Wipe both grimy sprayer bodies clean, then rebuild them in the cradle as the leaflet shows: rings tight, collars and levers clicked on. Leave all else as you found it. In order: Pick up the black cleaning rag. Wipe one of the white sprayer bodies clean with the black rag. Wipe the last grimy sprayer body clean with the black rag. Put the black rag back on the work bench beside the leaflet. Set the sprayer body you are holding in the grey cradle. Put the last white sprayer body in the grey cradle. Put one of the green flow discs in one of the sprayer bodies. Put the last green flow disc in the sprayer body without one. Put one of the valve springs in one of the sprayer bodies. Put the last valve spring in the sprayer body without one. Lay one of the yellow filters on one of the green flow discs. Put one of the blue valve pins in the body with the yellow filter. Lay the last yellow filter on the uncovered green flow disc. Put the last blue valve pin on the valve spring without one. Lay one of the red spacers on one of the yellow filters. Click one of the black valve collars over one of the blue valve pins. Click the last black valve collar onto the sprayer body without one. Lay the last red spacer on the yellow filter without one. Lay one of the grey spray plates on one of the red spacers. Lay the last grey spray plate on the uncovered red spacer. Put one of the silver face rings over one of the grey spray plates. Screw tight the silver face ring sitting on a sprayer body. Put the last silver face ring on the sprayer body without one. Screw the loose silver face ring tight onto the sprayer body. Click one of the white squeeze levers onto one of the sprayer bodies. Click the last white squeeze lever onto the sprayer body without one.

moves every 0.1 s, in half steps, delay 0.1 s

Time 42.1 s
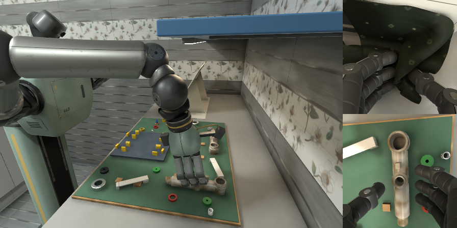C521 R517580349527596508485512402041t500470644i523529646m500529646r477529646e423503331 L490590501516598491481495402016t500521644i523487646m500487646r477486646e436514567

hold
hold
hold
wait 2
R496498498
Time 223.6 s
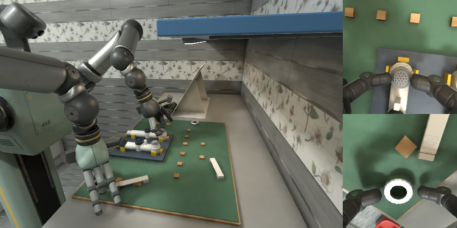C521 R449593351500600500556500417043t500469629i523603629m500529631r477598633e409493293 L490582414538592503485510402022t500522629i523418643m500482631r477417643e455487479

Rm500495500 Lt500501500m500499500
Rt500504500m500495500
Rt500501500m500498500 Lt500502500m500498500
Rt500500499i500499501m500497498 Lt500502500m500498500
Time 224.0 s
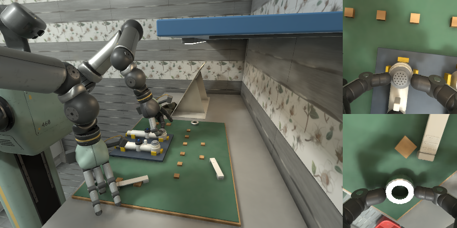C521 R449593351500600500556500417034t500474630i523603629m500525631r477598633e409493293 L490582414538592503485510402024t500523629i523418643m500481631r477417643e455487479

Rt500501498i500495504m500495497r500502498 Lt500505500m500495500
Ri500494505r500499500 Lt500503500i500492496m500495500r500493496
Rt500503499i500494505m500495499r500499501 L497498501t500501500i500488493r500487492
Ri500494505 Li500487491r500485490
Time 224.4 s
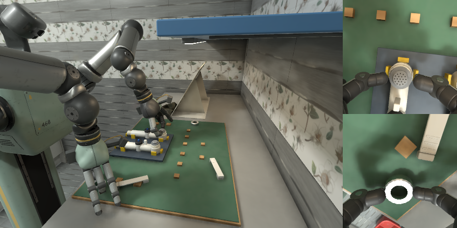C521 R449593351500600500556500417033t500473629i523597633m500523630r477595636e409493293 L490582414538592503485510402032t500526629i523412640m500476631r477412640e455487479

Rt500504499i500494505m500495499r500500499 Li500488491r500488491
Rt500505498i500493505m500494498r500498501 Li500491493r500492494
Rm500493498r500497502 Lr500495496
Rt500506498m500492498r500493504 Li500496497
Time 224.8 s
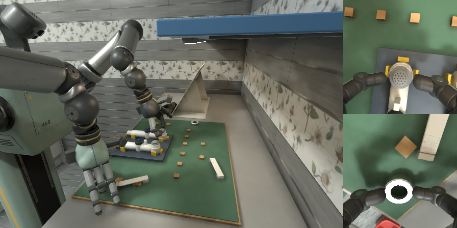C521 R449593351500600500556500417032t500473629i523590639m500523630r477593636e409493293 L490582414538592503485510402032t500526628i523400631m500476631r477398630e455487479

Ri500495503r500493504 Lr500499499
R499486502i500495503r500493504 L495490502498494499500m500502499
R499464502i500495503m500492497r500493504 L490478503494484500500t500497500i500502502m500505498r500500499
R507436509i500496502r500493504 L475474503485466500500t500499500i500501500m500501499r500498498e479478504
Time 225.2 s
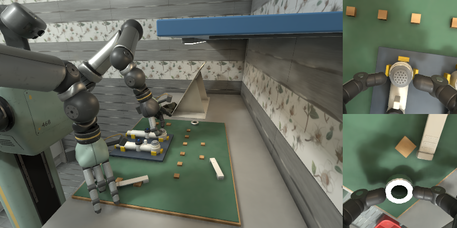C521 R449591351500600500556500417032t500474629i523586642m500523631r477586641e408492293 L489581415538592503489508401031t500526629i523397629m500476631r477399631e455486479

R520416525m500491496r500493504 L454484507475440503500t500498500i500502501m500503499r500499499e475474507
R541426549i500497501 L440490510470424505500t500500501i500499499m500499501e485486511
R565464574i500497501r500497501 L438494509468420504500r500496496e493498517
R581492592 L441496508468418504500e496500516
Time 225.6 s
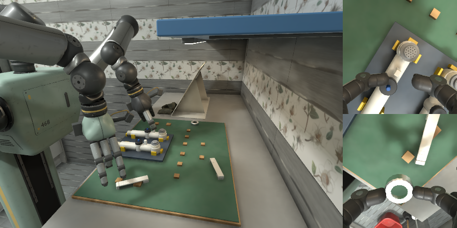C521 R458575361500600500556500417032t500474629i523581644m500523631r477579645e411484304 L477577416535594503542487410028t500524629i523398629m500478630r477401632e450482482

R585500593i500497501r500499500 L443496507469418507500e497500514
R583498592 L443494503471416508500r500497498e500500506
R580498591 L447496493474416507500e503502497
R571504581 L452498485474418507500r500497497e503504486
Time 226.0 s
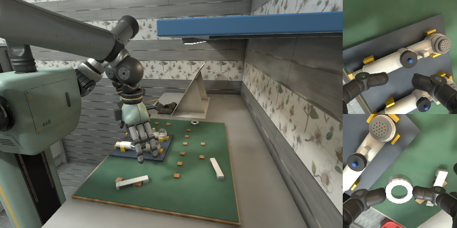C521 R475575379499600500556500417032t500474629i523578645m500523631r477578645e423483321 L467577417530596502583475449029t500524629i523398629m500478631r477400631e449482484

R556512564 L458500476474416507500e506504479
R536512538 L466502467475414507500e512504470
R514506514 L474504457478414506500e516508461
L478506448480416507500e517510453
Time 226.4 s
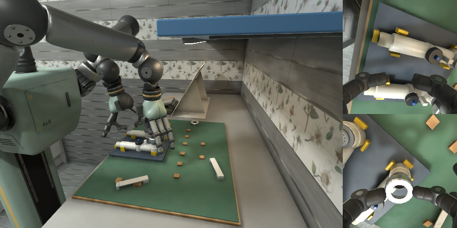C521 R486578391500600500556500417032t500474629i523578645m500523631r477578645e432487338 L458578410524597501595477522029t500524629i523398629m500478631r477397629e451482477

R497496497 L480508442480414507500e509502447
L487506447483426506500e496492451
L490506455486442503500e500496459
L493504469490464503500e504504474
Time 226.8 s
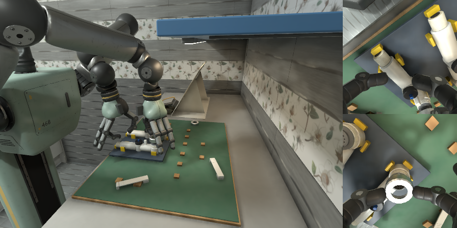C521 R485578391500600500556500417032t500474629i523578645m500523631r477578645e432486338 L455579398519598501569486571029t500524629i523398629m500478631r477397629e452482466

Le505506489
hold
L499498502500500500500
hold
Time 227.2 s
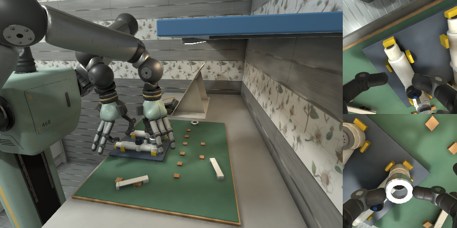C521 R486578391500600500556500417032t500474629i523578645m500523631r477578645e432486338 L455580397518598500564488576029t500524629i523398629m500478631r477397629e452482465

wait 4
R496498498
hold
hold
hold
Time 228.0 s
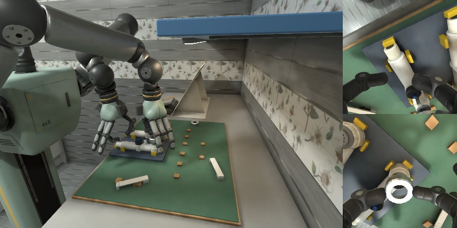C521 R485578391500600500556500417032t500474629i523578645m500523631r477578645e432486338 L455580397518598500564488576029t500524629i523398629m500478631r477397629e452482465

R500504500
R502510501
R499512502
R497512501
R498510499
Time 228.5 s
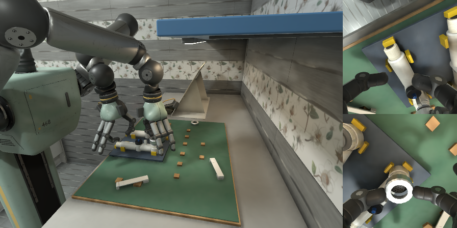C521 R486580391500600500556500417032t500474629i523578645m500523631r477578645e433487338 L455580397518598500564488576029t500524629i523398629m500478631r477397629e452482465

R498510499
hold
Rt500506498
hold
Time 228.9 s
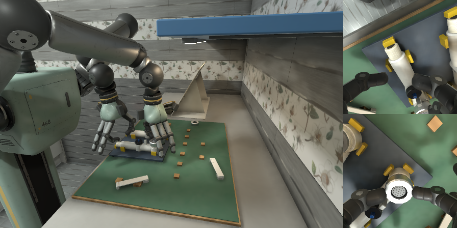C521 R486581391500600500556500417031t500474629i523578645m500523630r477578645e434488338 L455580397518598500564488576029t500524629i523398629m500478631r477397629e452482465

hold
R496502498500540500500
R496502498500580500500
R496502498500594500500
R496502498499598502500e510516496
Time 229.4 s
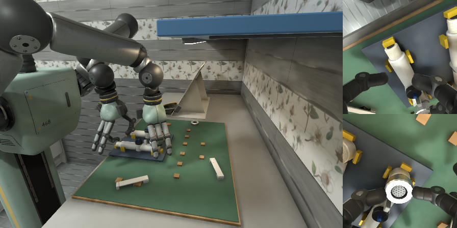C521 R486581391500600500522500402031t500474629i523578645m500523630r477578645e436491336 L455580397518598500564488576029t500524629i523398629m500478631r477397629e452482465

R496502498499598502500e504504502
R496502498500596500500e502504501
R498502499500598500500e502502501
R498502499500594500500
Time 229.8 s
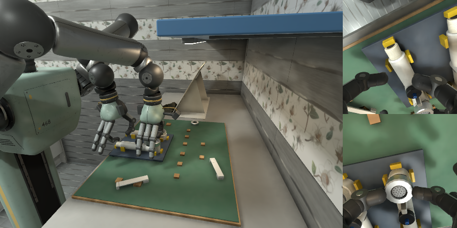C521 R486581391500600500458500409031t500474629i523578645m500523630r477578645e436492335 L455580397518598500564488576029t500524629i523398629m500478631r477397629e452482465

R498502499500596500500e504504502
R498502499500590500500
R498500499500556500500
R498500499500520500500
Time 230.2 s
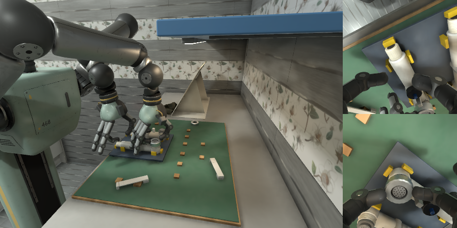C521 R485582391500600500408500462031t500474629i523578645m500523630r477578645e437493335 L455580397518598500564488576029t500524629i523398629m500478631r477397629e452482465

hold
hold
Rt500504498m500494498 Lt500498499m500502500
Rt500501499m500498499 Lt500495499m500505500
Rt500499500m500501500
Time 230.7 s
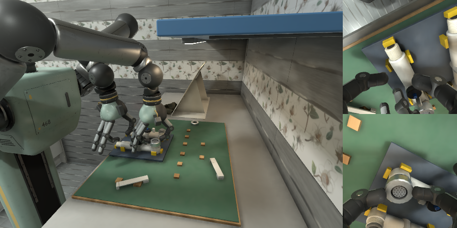C521 R485582391500600500406500465031t500474629i523578645m500523630r477578645e437493335 L455580397518598500564488576026t500523629i523398629m500479631r477397629e452482465

Lt500496500m500505500
Rt500499500 Lt500497500m500505500
Rt500498500m500502500 Lt500497500m500505500
Rt500497500 Lt500497500m500505500
